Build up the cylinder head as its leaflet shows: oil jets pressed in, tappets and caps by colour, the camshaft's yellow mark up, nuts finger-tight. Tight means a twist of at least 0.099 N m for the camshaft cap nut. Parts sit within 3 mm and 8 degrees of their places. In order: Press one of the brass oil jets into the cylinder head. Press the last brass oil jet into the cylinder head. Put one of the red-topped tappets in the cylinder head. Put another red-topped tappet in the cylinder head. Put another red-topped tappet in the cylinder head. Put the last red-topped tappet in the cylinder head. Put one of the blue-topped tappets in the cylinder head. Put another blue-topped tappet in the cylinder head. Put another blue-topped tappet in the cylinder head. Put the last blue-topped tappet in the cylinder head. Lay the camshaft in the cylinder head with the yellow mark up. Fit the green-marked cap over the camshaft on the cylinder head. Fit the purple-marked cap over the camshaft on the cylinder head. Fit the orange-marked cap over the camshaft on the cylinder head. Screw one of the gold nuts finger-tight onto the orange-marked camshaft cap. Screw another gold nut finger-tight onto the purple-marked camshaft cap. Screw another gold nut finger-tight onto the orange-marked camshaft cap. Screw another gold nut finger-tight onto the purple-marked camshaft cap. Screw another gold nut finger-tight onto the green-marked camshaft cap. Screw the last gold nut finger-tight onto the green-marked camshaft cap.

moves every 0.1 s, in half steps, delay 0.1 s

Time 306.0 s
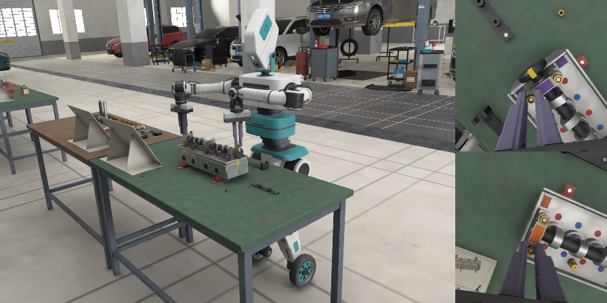C517 R432644803501600500581500441012e439593875 L507645731501600500401501483012e569582690

R500500500500578500500 L498500500500578500500
R500500500500608500500 L498500500500608500500
R500500500502616500500e500494502 L498500500500616500500e502502498
R500500500502616500500 L498500498500618500500
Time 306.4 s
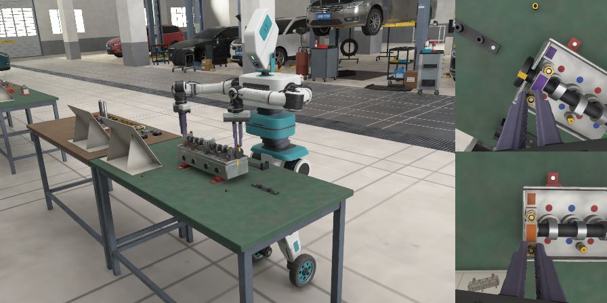C517 R432644803501600500533500406012e439593876 L507645731501600499409501542012e568583690

R500500500500616500500 L498500498500618500500
R500500500500616500500 L498500498500618500500
R500500500500616500500 L498500498500618500500
R500500500500616500500e500496502 L498500498500616500500e502502498
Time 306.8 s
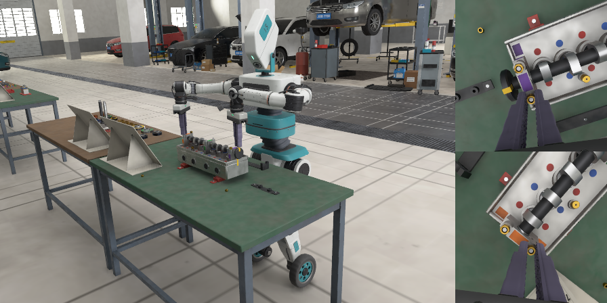C517 R432644803500600499439500421012e439593876 L507645732500600500486500599012e568585690

R500500500500616498500 L498500498500616500500
R500500500500618498500 L498500498500618500500
R500500500500618498500 L498500498500618500500
R500500500500616498500e500496500 L498500498500618502500e504504499
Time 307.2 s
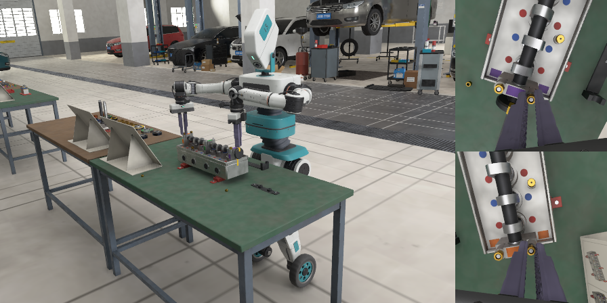C517 R432645803500600499401500486012e439593876 L507645732500600500559500581012e568586690

R500500500500616498500 L498500498500618502500
R500500500500616498500 L498500498500618502500
R500500500500616498500 L498500498500616500500
R500500500500616498500e500498498 L498500498500616500500e504502499
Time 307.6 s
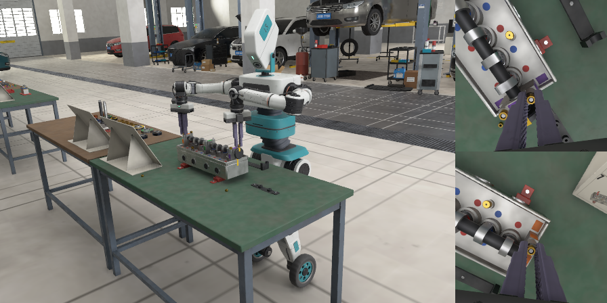C517 R432645803499600499434500575012e439593876 L507645732500600500600500496012e568588690

R500500500500616498500 L498500498500618502500
R500500500500618500500 L498500498500618502500
R500500500500618500500e500496502 L498500498500618502500
R500500500500616500500 L498500498500618502500
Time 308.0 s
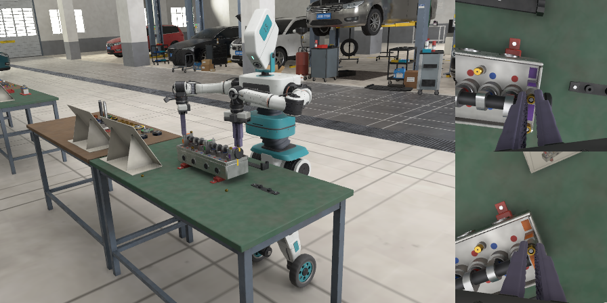C517 R432645803499600500505500600012e439592876 L507645732500600500568500427012e568589690

R500502500500616500500 L498500498500618502500e498500502
R500502500500588500500 L498500498500588500500
R498502500500542500500 L498500498500542500500
hold
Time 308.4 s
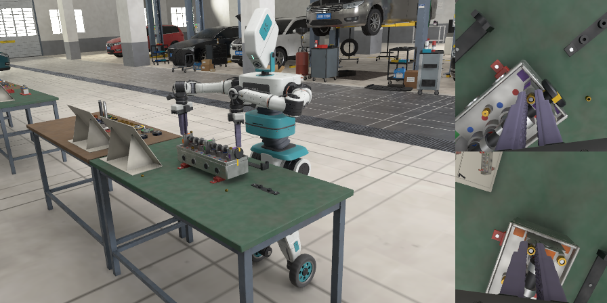C517 R432645803499600501569500572013e439592875 L507645732500600501504500400013e568589690

hold
R498500502498502500510 L500500498500502500510
R498500502498502500508 L500500498500502500508
hold
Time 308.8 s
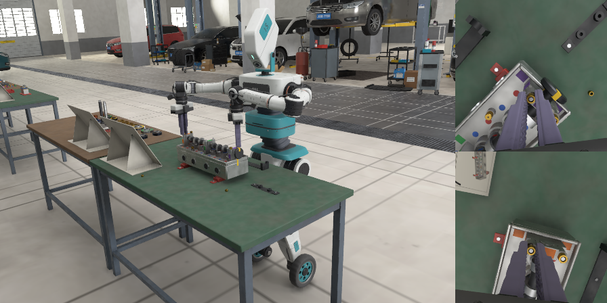C517 R432645803499600500569500572013e439592876 L507645732500600501504501400013e568589690

hold
L500500500
R502500498
R502496498 L500496500
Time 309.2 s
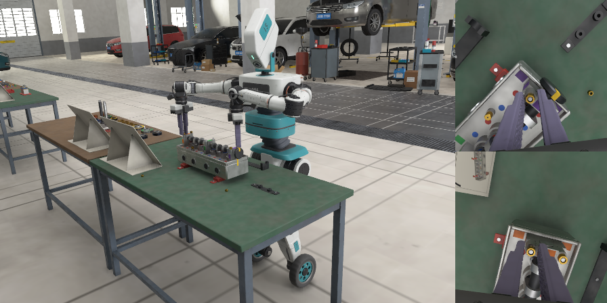C517 R432645803499600500570500571021e439592876 L507645731500600500503500400021e568589690

R500480500 L500478500
R498460502500498500500 L500458500500498500500
R495442505500490500500 L500438500500484500500
R489436508502482500510 L504428499500464500503e501450504
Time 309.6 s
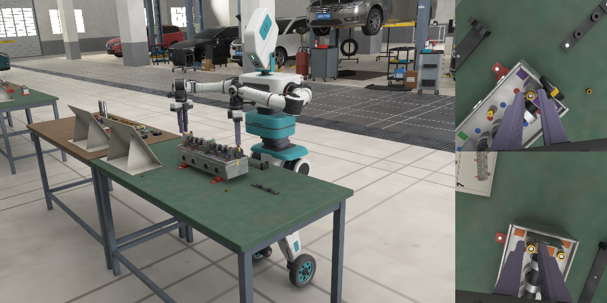C517 R431639803499600500569501573021e439589876 L507638731500600501505501400021e567585690

R482448514500470500500e502476500 L511434494500440500500e514446502
R477466519500458500513e504472513 L518448484500422500508e530438502
R472480524500456500500e506480517 L529462478500416500500e543452498
R468488526500456500500 L540476471500414500506e551474495
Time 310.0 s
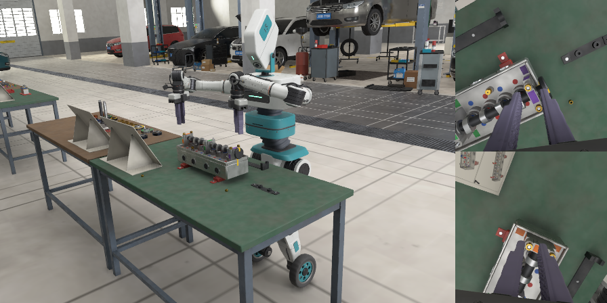C517 R427629807499600500548501588034e439585878 L510625729499600500551500414029e574573690

R468496526500458500500 L543488468500414498500e551490493
R468498524500466500500 L545496466500416498505e555494494
R473500522502482500500 L545500466500416498500
R479500517502494500500 L545500466500414500504
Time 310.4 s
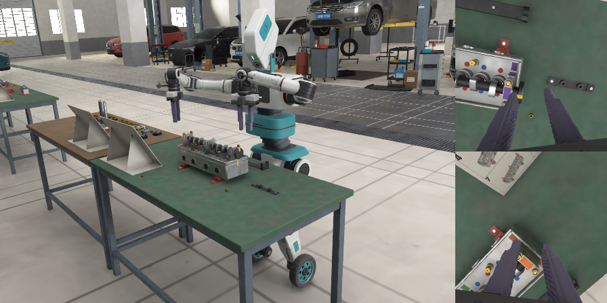C517 R420627813500600500522500598034e440585881 L520623721500600500595500470040e586572688

R489500508 L547500466500414500500
R495500503 L547500466500414498500
L545500466500414498500e554502504
L545500466498416498500e554500506
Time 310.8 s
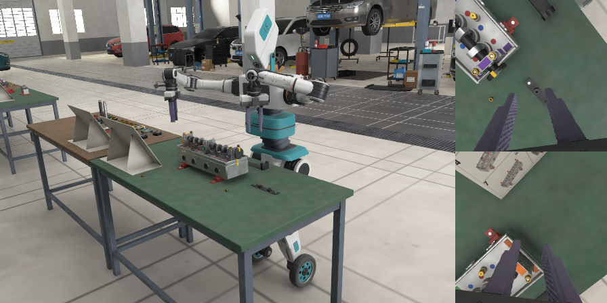C517 R418627814500600500521500598034e441585881 L529623714499600500596500527044e599573688

L545500468498416498500e551504507
L545500468500414498500e549506509
L545500466500414500500
L547500466500416500500
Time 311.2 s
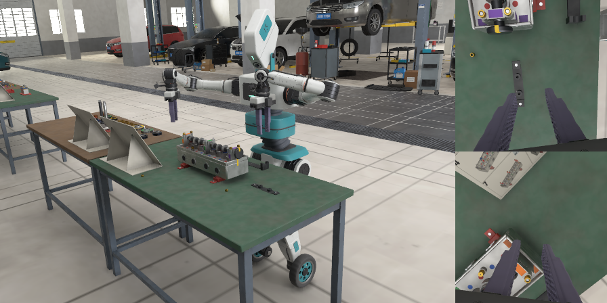C517 R418627814500600500522500598034e441585881 L540623706500600500554500584044e611575690

L545500468500422498500
L538500471500434498500
L532500474498462498500
L525500481
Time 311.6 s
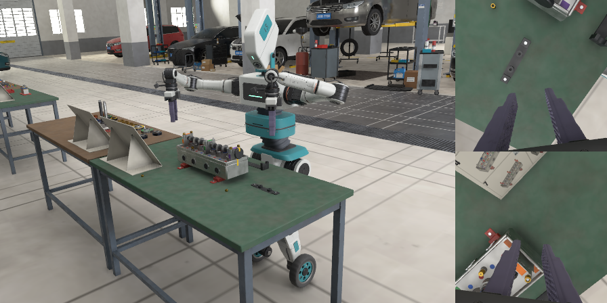C517 R418627814500600500522500598034e441585881 L549623699500600500510500600044e620578692

L514500490500500500500
hold
hold
hold
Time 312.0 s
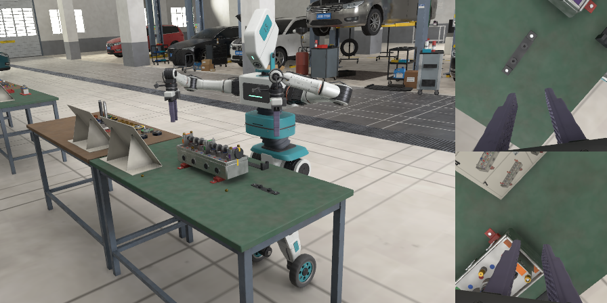C517 R418627814500600500522500598034e441585881 L551623698500600500509500600044e622579693

hold
B500500501
B499500506
B497500516
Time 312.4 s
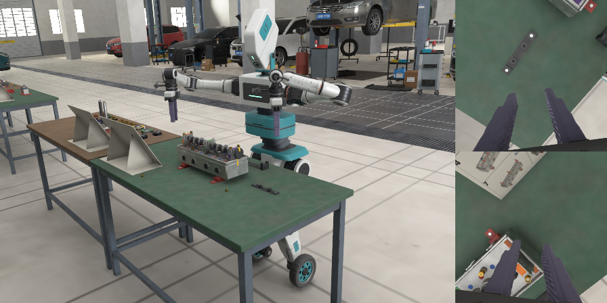C517 R418628812500600500520500598034e440585880 L552623698500600500508500600044e622579693

B494500527
R502500498 B492500537
L504500501 B490500546
R500500498 B488499555
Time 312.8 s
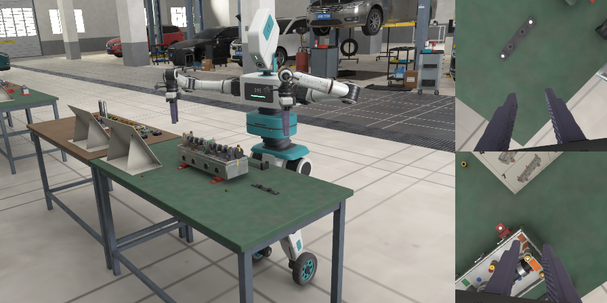C517 R422628800500600500510500599034e437585869 L567623700500600500498500600044e638579703

B487499562
B486499568
R500500498 B485499573
B484499577
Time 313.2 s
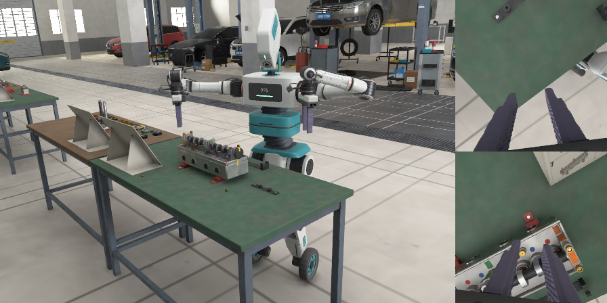C517 R435628772500600500487500599034e433585846 L599623709500600500475500597044e664579725

B483499578
B483499578
B484499577
B485499575
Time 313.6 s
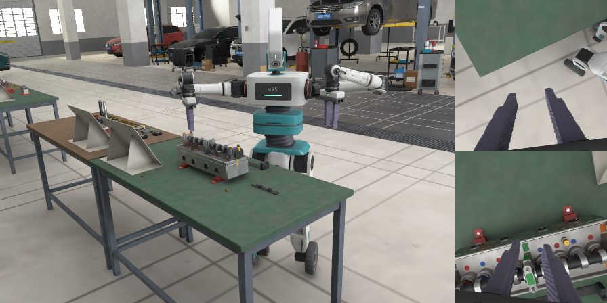C517 R452628752500600500466500594034e435585820 L626623724500600500455500589044e688579758

R500500500 L500500500 B485499570
B486499564
B488499557
B490499550
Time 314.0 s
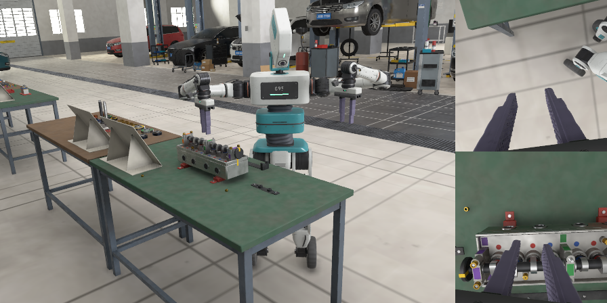C517 R471627735500600500448500586034e441585799 L647623743500600500438500579044e702579788

R498502500 L498500498 B492500541
R498500502 B493500531
B495500520
L498500500 B498500510
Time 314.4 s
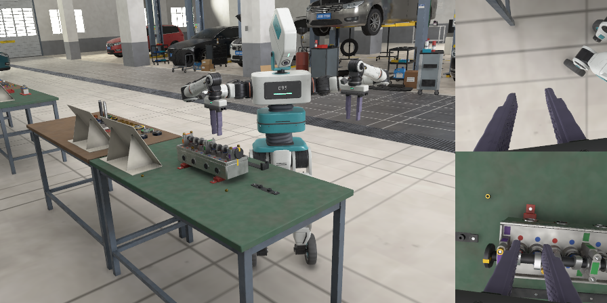C517 R482627729499600500440500580034e446585790 L656623754500600500431500572044e706579804

R498502500 L498500498 B499500508
R498502500 B498500519
R500500500 B496500536
R504498501 B494500551
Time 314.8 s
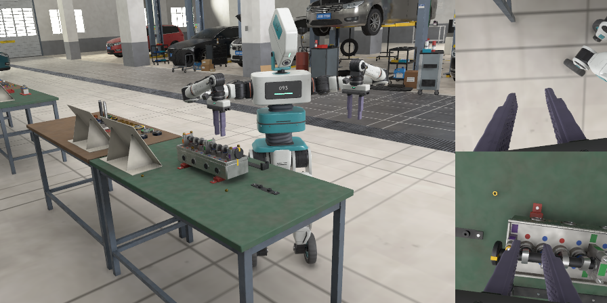C517 R488628725500600500435500576034e449585783 L661623760500600500427500568044e708579813

R504498499 L502500502 B492500561
L502500502 B492499566
B492499565
R500500500 B493499559
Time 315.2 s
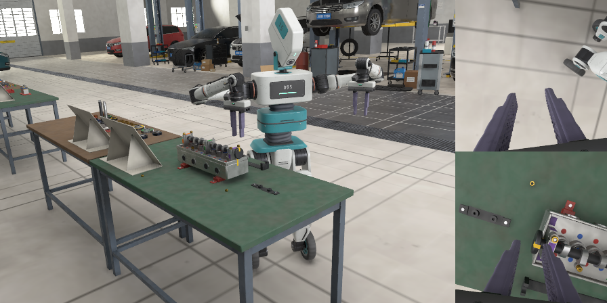C517 R515627713500600500420500561034e462585763 L676623785500600500414500551044e711579843

B494500548
B496500534
R498502500 L498500498 B498500517
R496502499
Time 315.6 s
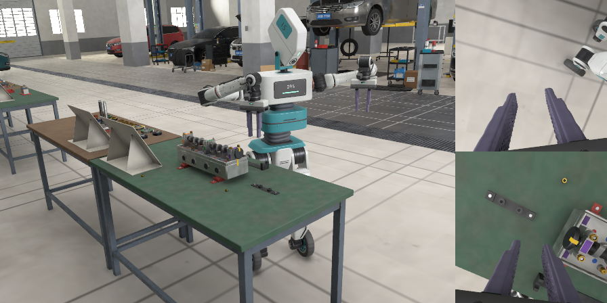C517 R527627710499600500415500553034e471585754 L681623795500600500410500543044e709579860

hold
R498500500
L500500500
hold
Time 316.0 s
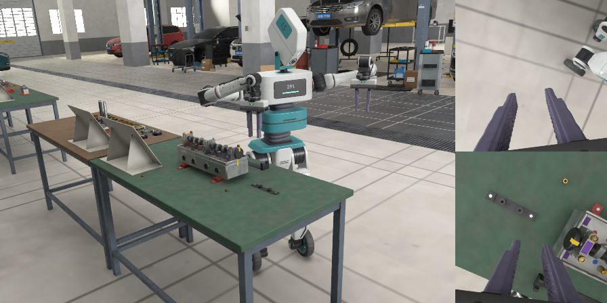C517 R526628710500600500416500554034e471585754 L680623795500600500410500543044e710579860

hold
R485514492500498500500
R470532484500492500500
R451554475500470500500
R436568467500444500500
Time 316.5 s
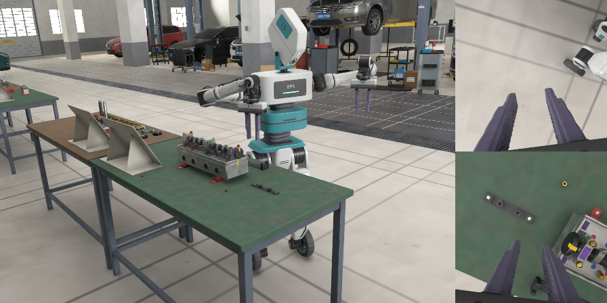C517 R520634707500600500410500544034e468587756 L680623795500600500410500543044e710579860

R431574462500432500500
R431574462500430500500
R430572464498430500500
R428572463498430500500
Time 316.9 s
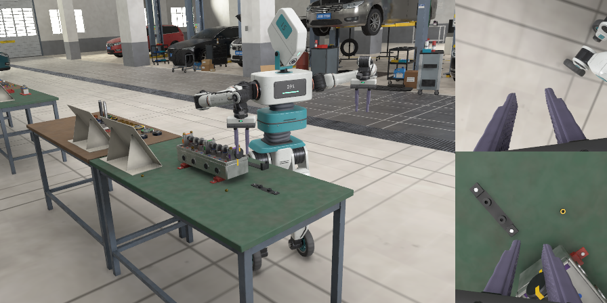C517 R506649700500600501400500501034e463592761 L680623795500600500410500543044e710579860

R430576464498430500500
R436578465498432502500
R453580473498436502500e502510498
R470580484498444500500
